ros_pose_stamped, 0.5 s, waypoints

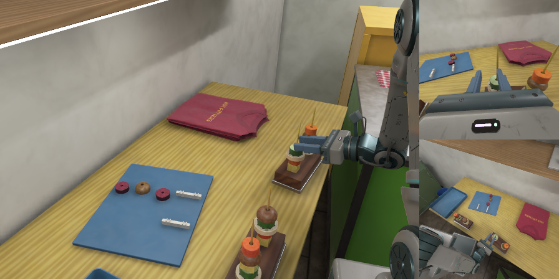R 247 -453 151, 92 -31 -23, -32 -95 1, 34. Base. Camera 312 374 657, 20 -82 -53, -97 -23 0
pose: {position: {x: 0.2466, y: -0.4526, z: 0.1515}, orientation: {x: 0.773, y: -0.124, z: 0.613, w: 0.104}}
gripper: {position: 0.0339}
base: {forward: 0.0000, left: 0.0000, turn_left: 0.000}

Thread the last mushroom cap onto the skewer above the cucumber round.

pose: {position: {x: 0.3586, y: -0.4051, z: 0.1515}, orientation: {x: 0.838, y: -0.022, z: 0.544, w: 0.042}}
gripper: {position: 0.0463}
base: {forward: 0.0001, left: 0.0000, turn_left: 0.000}
